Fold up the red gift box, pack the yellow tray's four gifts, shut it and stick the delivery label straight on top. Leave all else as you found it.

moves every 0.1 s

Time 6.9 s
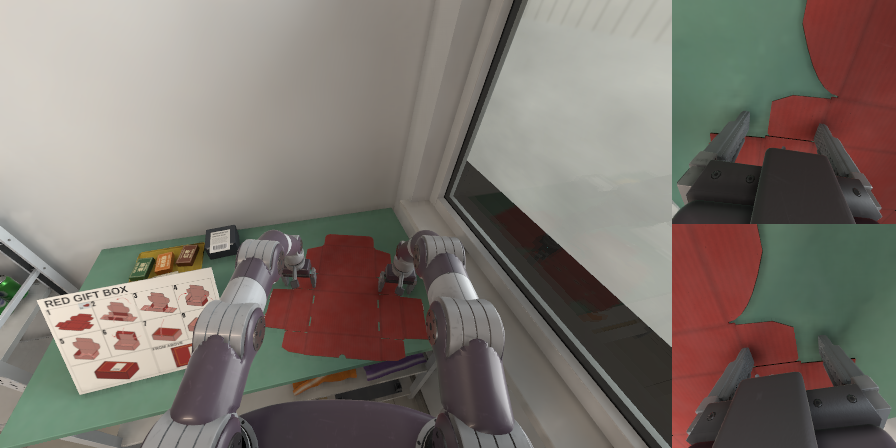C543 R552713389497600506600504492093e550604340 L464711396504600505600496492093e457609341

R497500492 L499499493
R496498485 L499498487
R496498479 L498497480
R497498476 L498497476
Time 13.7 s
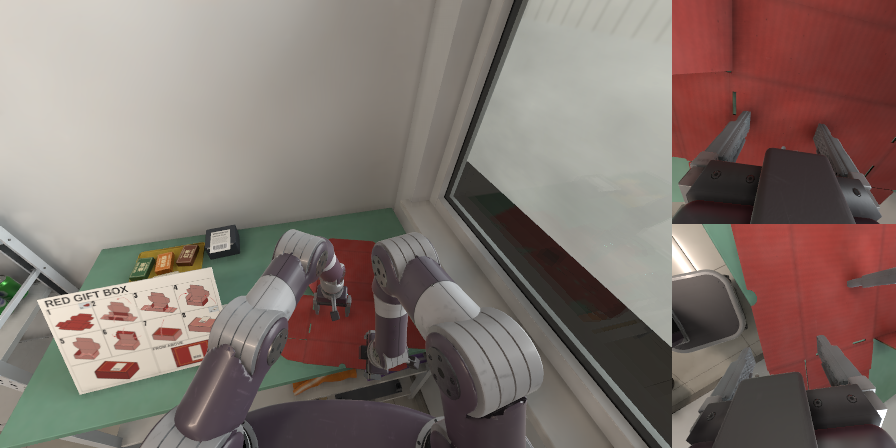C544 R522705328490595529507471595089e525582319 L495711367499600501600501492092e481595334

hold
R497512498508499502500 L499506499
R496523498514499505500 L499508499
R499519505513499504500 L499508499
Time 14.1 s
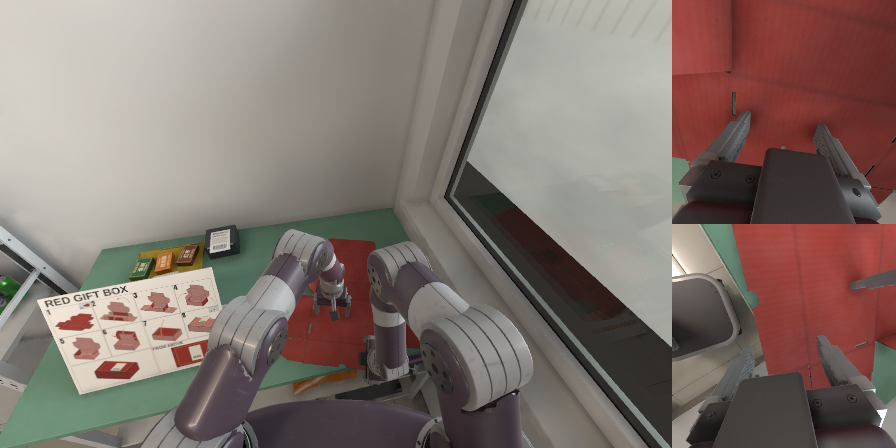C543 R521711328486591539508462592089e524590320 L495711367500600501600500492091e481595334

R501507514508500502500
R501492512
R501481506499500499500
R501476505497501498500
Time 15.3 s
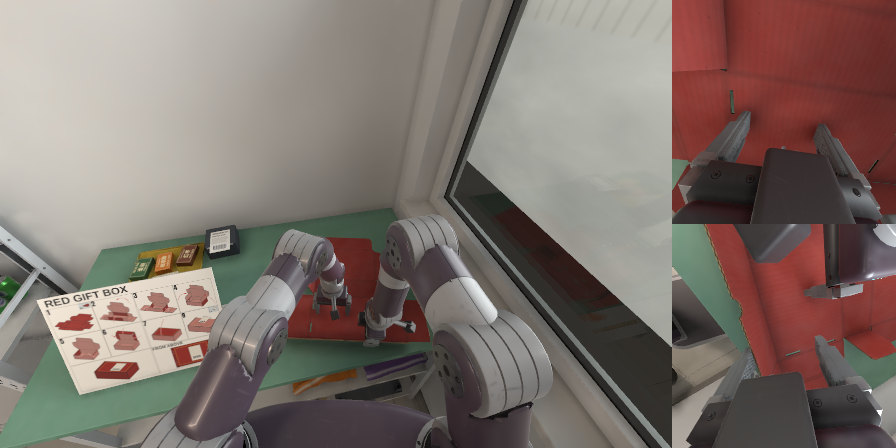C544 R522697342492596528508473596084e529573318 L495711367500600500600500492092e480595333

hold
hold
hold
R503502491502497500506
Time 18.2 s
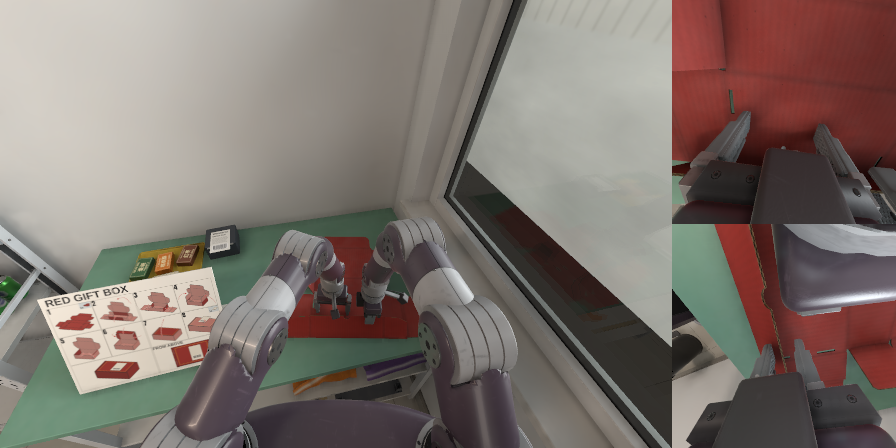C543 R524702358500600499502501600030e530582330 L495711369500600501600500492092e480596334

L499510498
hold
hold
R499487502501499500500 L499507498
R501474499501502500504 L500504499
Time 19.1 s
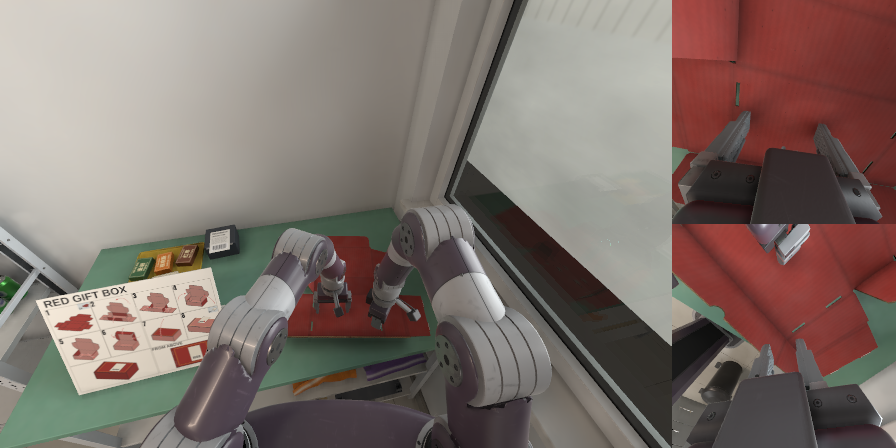C544 R531690347500600501557500582037e534568321 L494708368499600500600501507091e480594333

R512496491499553500500 L485470489500481499500
R511497492499553500500 L483469487500480500490
R512497492499553500500 L483471486500479500500
R513498492500552500503 L482473485500478500491
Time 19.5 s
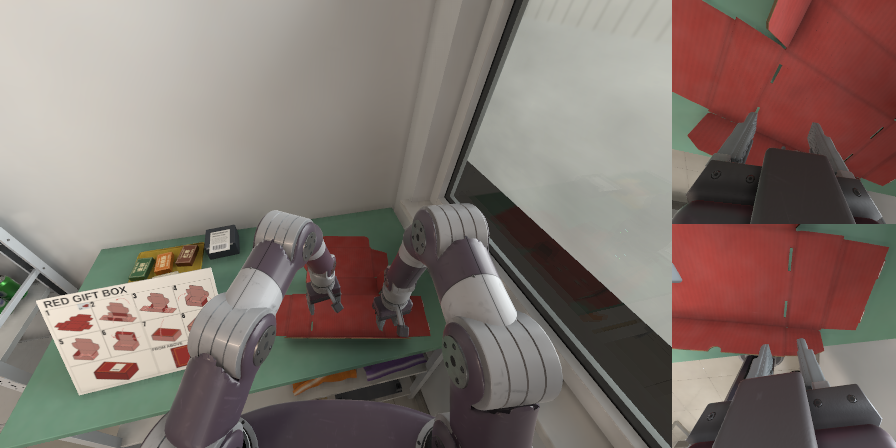C544 R536689345499600500596501527037e538566320 L488697363500600501595500533074e476580330

R513500493500552499500 L479481481499473500500
R513501494500553499500 L476488477499467500494
R513501494500553500500 L474493475500464500500
R513501493500553500500 L474495475500463500494
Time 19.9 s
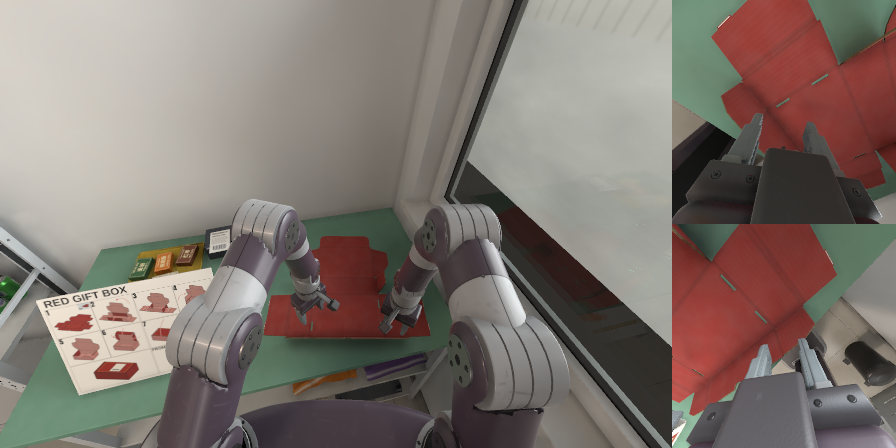C544 R542690342500600500587500451040e542566319 L478691354501600501570499571059e470571326

R513502493500552500500 L473496474499462500500
R513502493500552500500 L473497474499462501495
R513502494500550499500 L475497475500464501500
R511501494500545499503 L478497477500468501494
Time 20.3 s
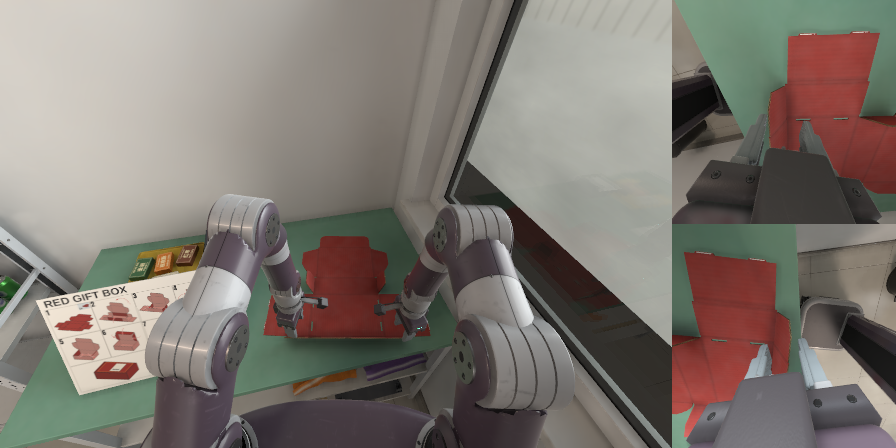C544 R548691340500600500520500402041e546566319 L466690343500600501515499599042e463566324

R507501496500530500500 L485498485499479500500
R503500498500514500500 L493499492499490500500
L497499497
hold
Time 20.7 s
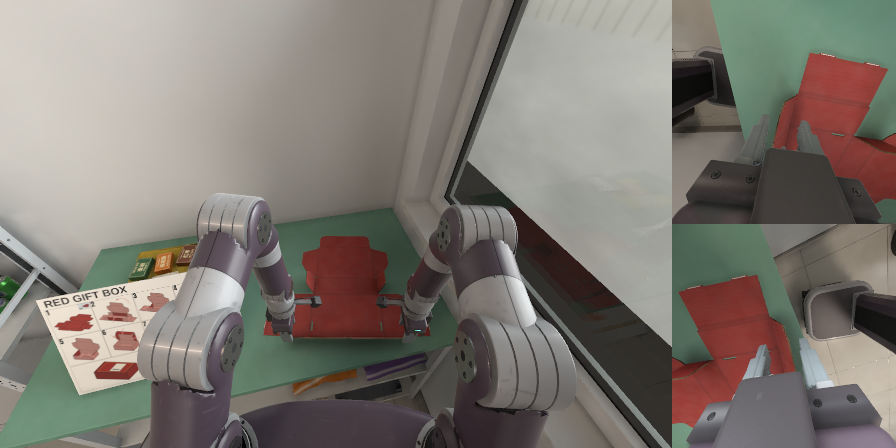C544 R549691339500600500499500400043e548566319 L463689340500600500501500600042e460565324

R500500499500500500500
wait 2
R500499499
hold
R500498498 L500499498
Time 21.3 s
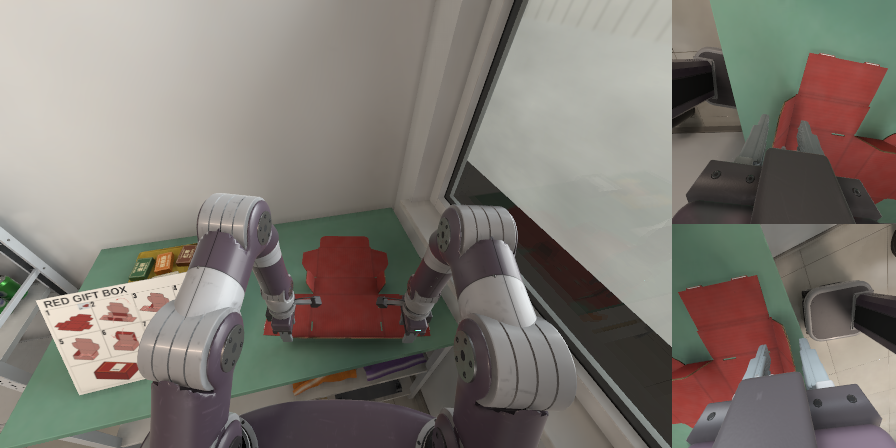C544 R549691339500600500499500400043e548566319 L463689340500600500501500600042e460565323

hold
hold
hold
R501511496 L500512496
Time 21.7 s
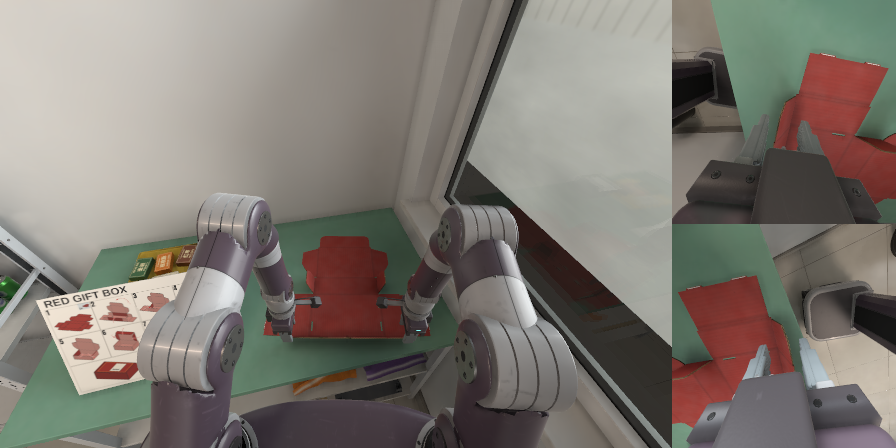C544 R549691339500600500499500400043e548566319 L463689340500600500501500600042e460565323

R502523494 L499523493
R502527498 L499526496500499500500
R501522504501499500497 L500522503501499500497
R500512508 L500513508
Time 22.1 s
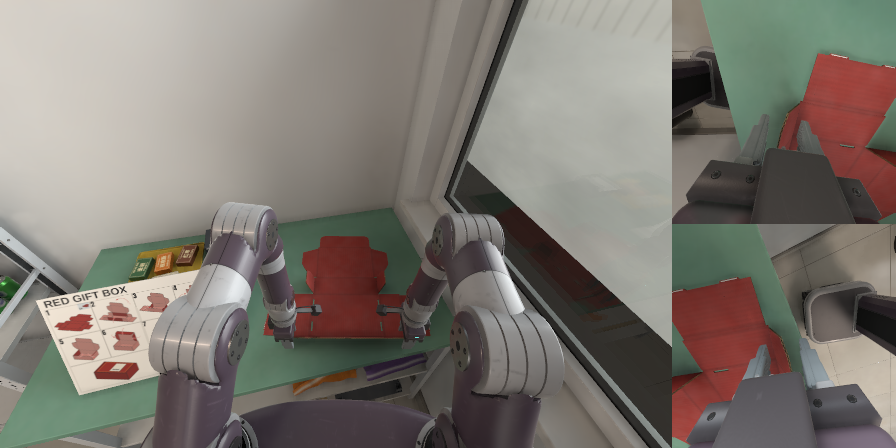C544 R550700338500600499499499400043e549575324 L463698339500600500500500600042e461574328

R499503511500500500492 L500504512500500500492
R499499511 L499499512
R500499510501500500492 L499499509501500500492
R500499505 L500499505
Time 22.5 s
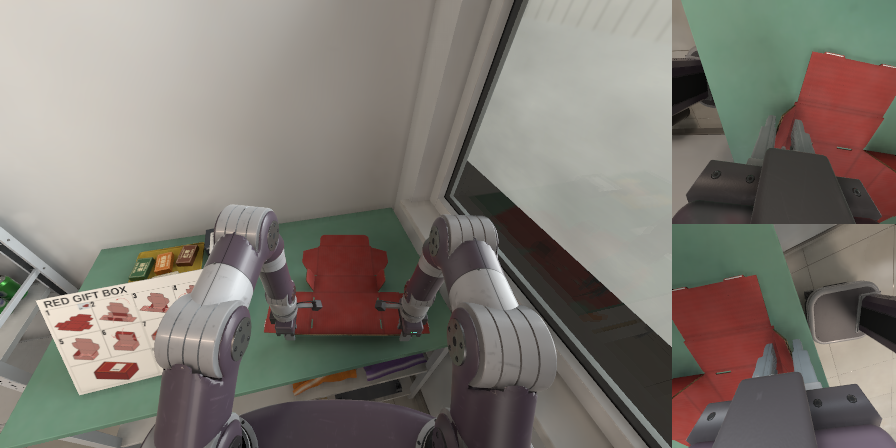C544 R550702343500600500500500400026e549577326 L463701344500600500500500600025e460576330

R500499502500500500492 L500499501500500500492
hold
R500499499500500500492 L500500499500500500493
hold
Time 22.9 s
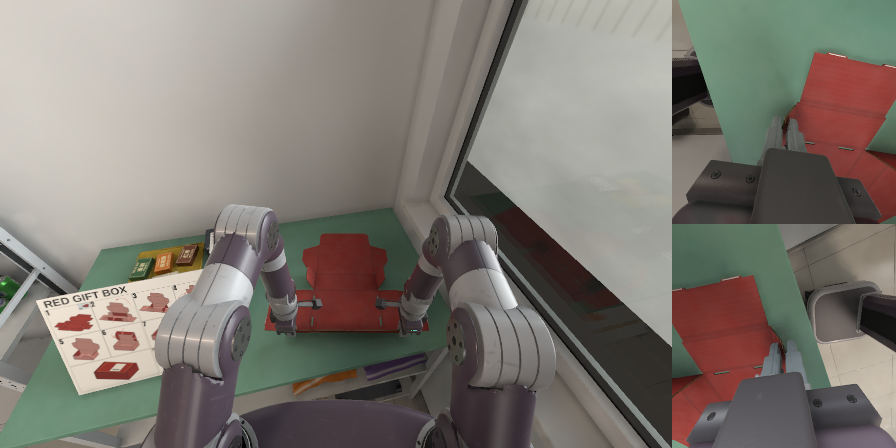C544 R550702344500600500500500400010e549577326 L463701344500600500500500600010e460576330

R500499499501500500496 L500499499500500500496
hold
R500501498499500500497 L500501498500501500497
hold
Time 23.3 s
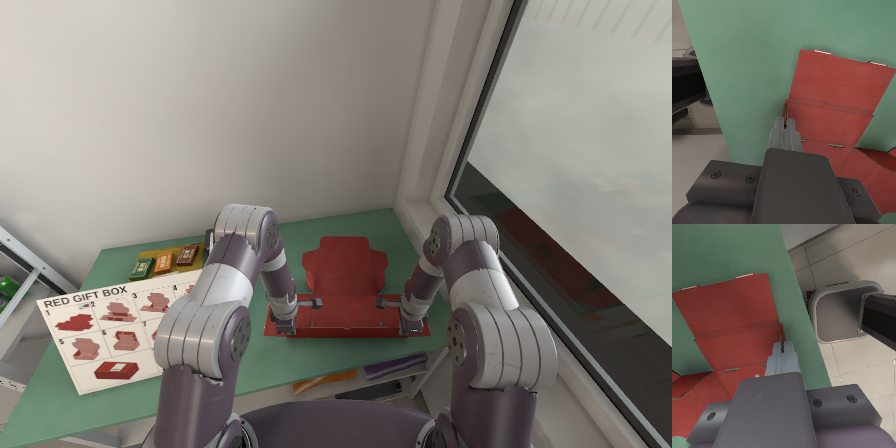C544 R550701344500600500500500400002e549577326 L463700345500600501500499600002e460575330

hold
R499503504500487500500 L500503504499512500500
R498504511500473500497 L502504511499526500497
R494504516500461500500 L505505516499539500500
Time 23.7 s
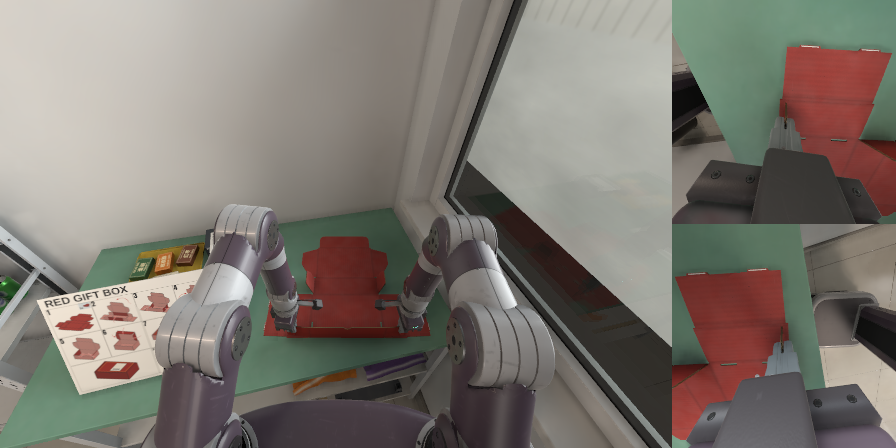C544 R550701347500600500519500402002e549577327 L463700348500600500519500598002e460576331

R490504519500453500500 L509505519500548500500
R485504518501448500500 L514505518501552500500
R481503516502447500500 L518504515501553500500
R478503512502447500500 L521504511502554500500
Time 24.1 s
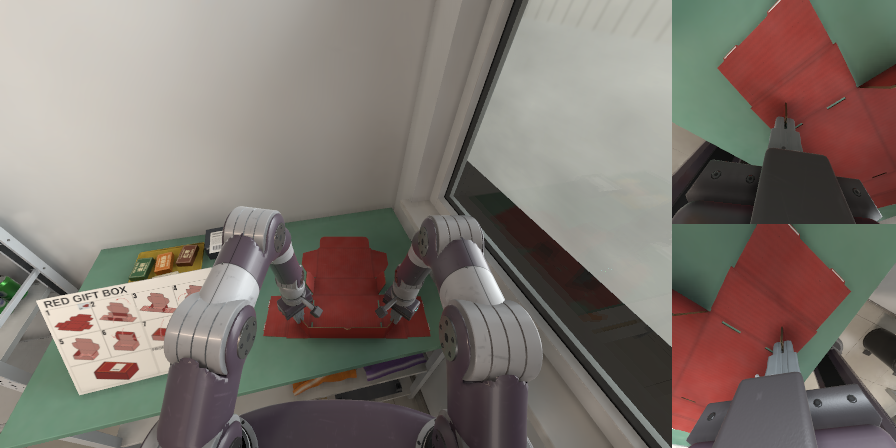C544 R546702354499600499574499432002e545580329 L468700355501600499574500567002e463579331

R476503508502446500500 L523504508502554500500
R474503503502446501500 L524504502501554500500
R474503499501446501500 L525504498501554500500
R474503493501446501500 L524504492501554499500
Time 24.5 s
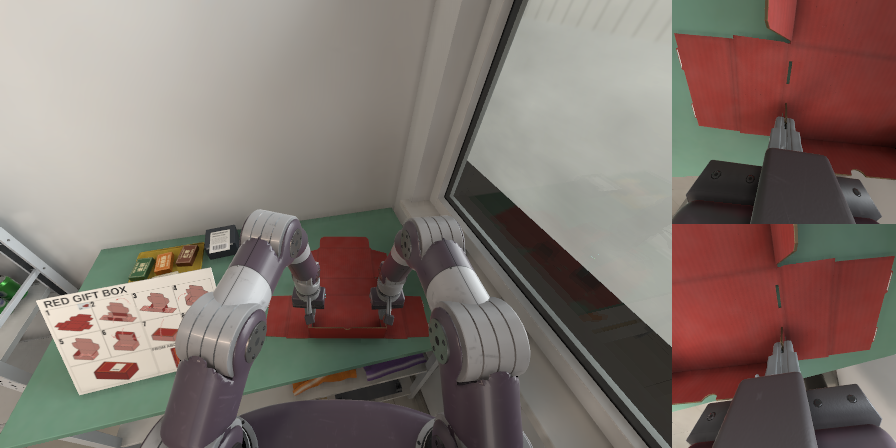C544 R534702358500600499599500516002e537581329 L479700358500600500599500484002e470580331

R476503489501446501500 L523504488501554499500
R479503485501449501500 L519504484500552499500
R483503484500454501500 L515504483500546499500
R490503488500469500500 L508504487500531500500
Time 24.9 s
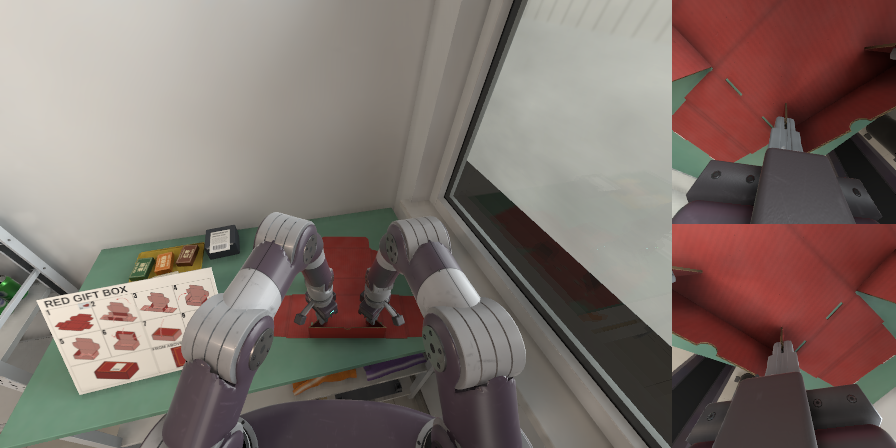C544 R526702353500600500562500579002e531579327 L488700354500600500562500421002e477579328

R495503493500485500500 L503504492500516500500
R498503497499495500500
L499504498500502500500
hold
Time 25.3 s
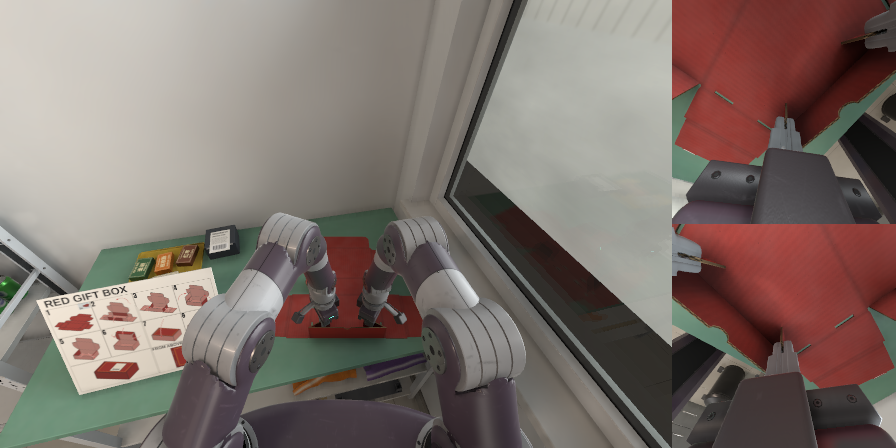C544 R524702352500600499551501586002e530579327 L489700352500600500550500413002e478579327

hold
R506503506501522500500 L492504505501478500500
R514503513501544500500 L486504512500455501500
R520503513500554499500 L480504513500446501500
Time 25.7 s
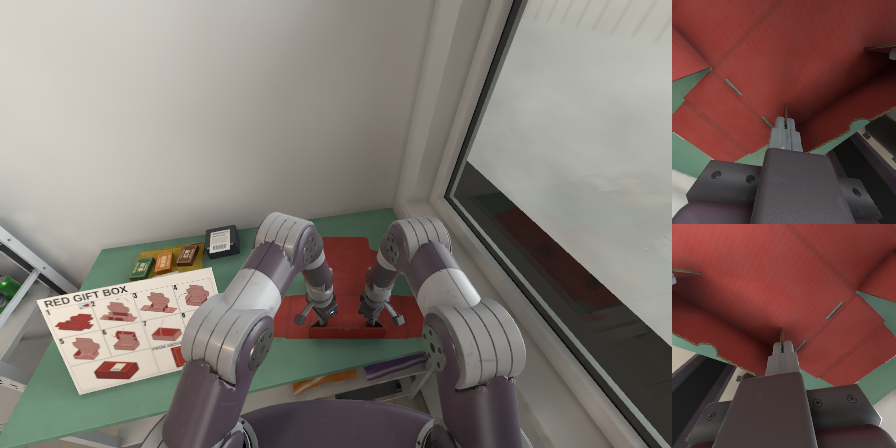C544 R527702354500600499575501566002e532580328 L486700355500600499575499433002e476580329

R523503511501555499510 L476504511501444501510
R525502506502555499508 L474503505502444501508
R525497502502550500520 L475497501502450501520
R516475498501528500500 L484475498501473500500
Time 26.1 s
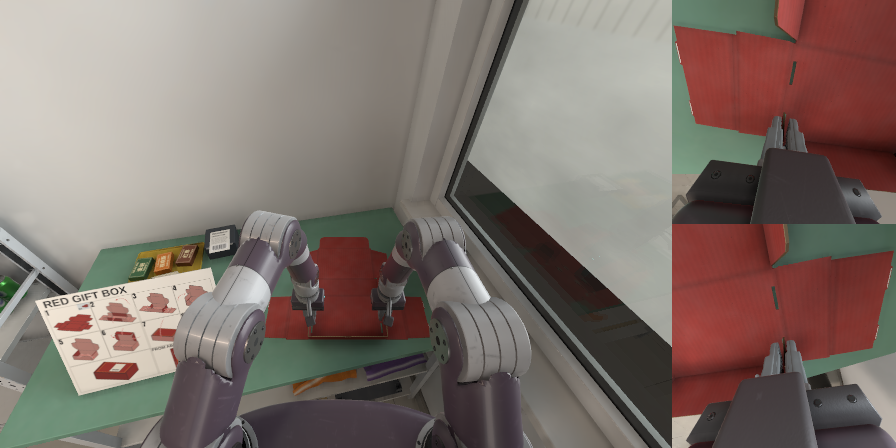C544 R538702357500600499600500493014e540580328 L476700357500600500600500507018e468580330

R510458496501504500530 L490458497501496500526
R521467499501492501500 L479467499501508499500
R537488504500490502518 L462488504500510498518
R543505510499492502500 L456506510499508497500
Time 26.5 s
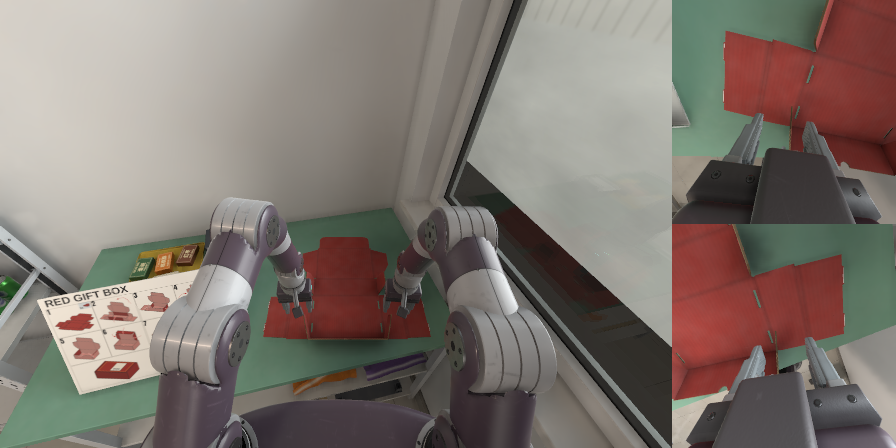C543 R548690358498600501600502494062e547571325 L466689358502600501600498505062e460570328

R542515513499494502516 L458515513499506498517
R538522514500496502500 L462522514500503499500
R534524514501498501516 L466524513501501499515
R521516508 L479516507
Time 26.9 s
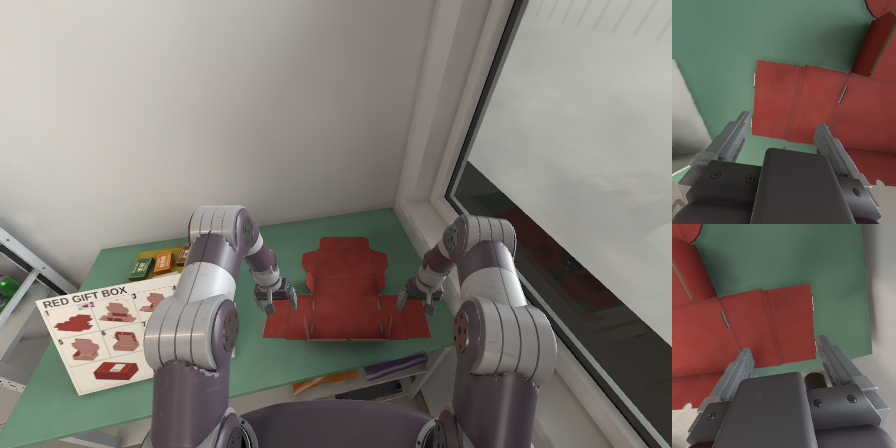C544 R562697362494600499600506500092e559581328 L451696363505600500600495500092e447578331

L492506502
hold
hold
hold
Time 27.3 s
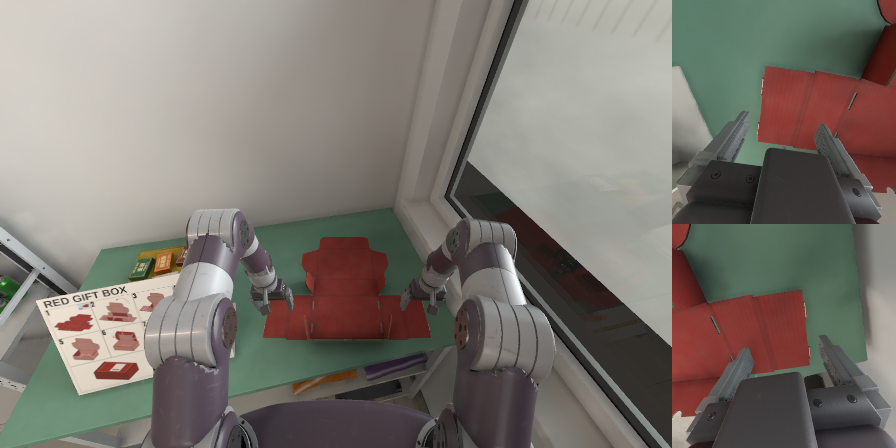C544 R566700364495600500600505500094e560583329 L448699364505600500600495500094e446580333

R500500500
R500502500 L500502499
R500513498 L500513497
R499524497 L500524496
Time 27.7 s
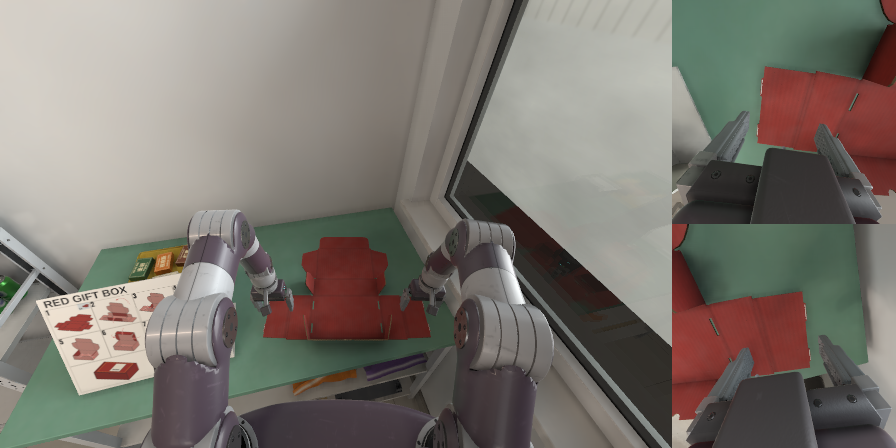C544 R566701364495600500600505500094e561585330 L448700364505600500600495500094e446582333

R499525498 L500525497
R500520499 L500519498
R500515499 L499514499
R500512498 L499512499
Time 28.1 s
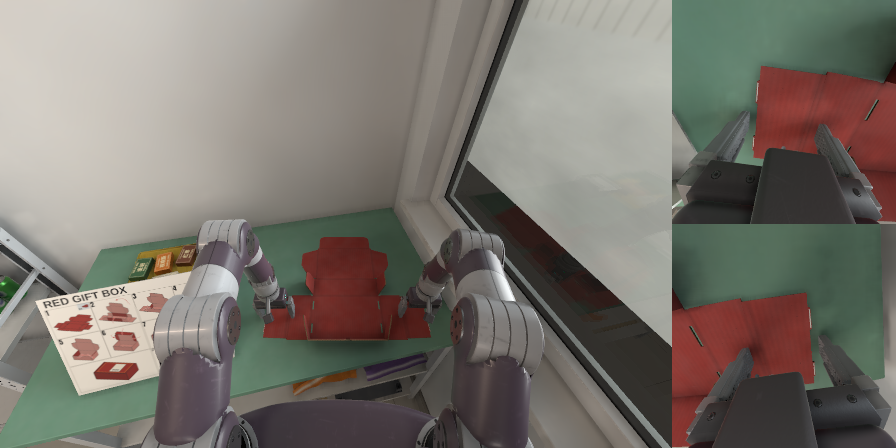C544 R566712363495600500600505500094e561593331 L448710363505600500600495500094e446590335

L500507498
R499505498
hold
hold
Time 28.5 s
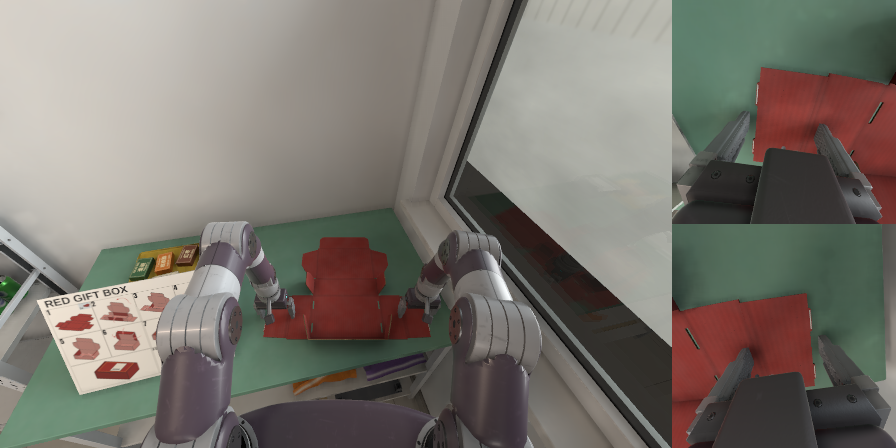C544 R566713364496600501600504500093e561594333 L448711364504600501600496500093e446591337

R496501499 L504502499
R493499500 L507500500
R491499500 L509500501
R492499500 L509499501
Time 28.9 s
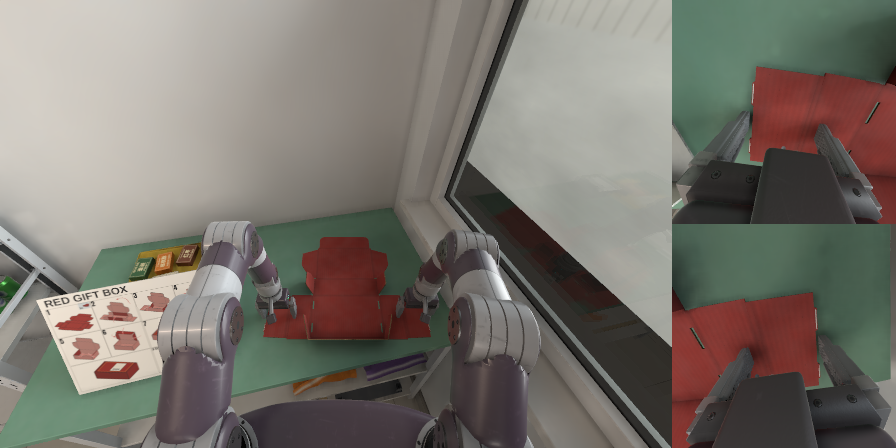C544 R564712364496600500600504500094e559593333 L449711364504600500600496500094e448591336

R494496499 L507497500
R496493498 L505494499
R495490498500500503500 L505490499500500497500
R494488498500500504500 L505487499500500496500
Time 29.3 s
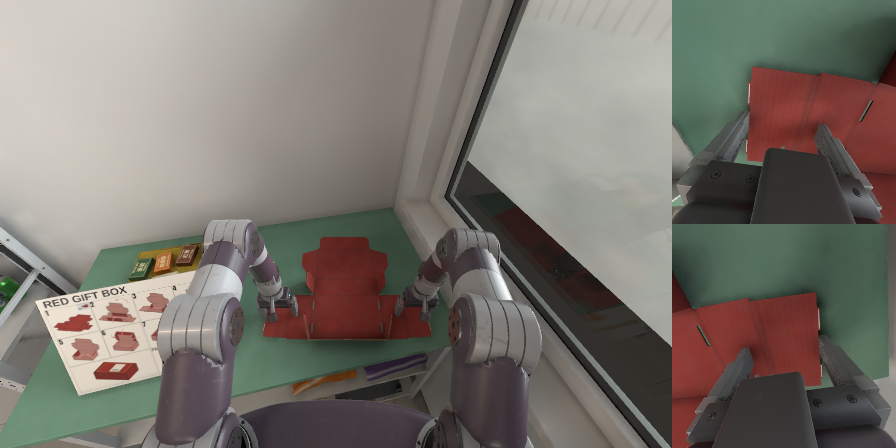C544 R563710364495600500600505500094e559591331 L450709364504600501600496500094e448589335

R492486498500499506500 L507485499500500494500
R491485498500499508500 L508484499500500492500
R489485498499500510500 L510484499500501490500
R488486498499500511500 L511486499500501489500
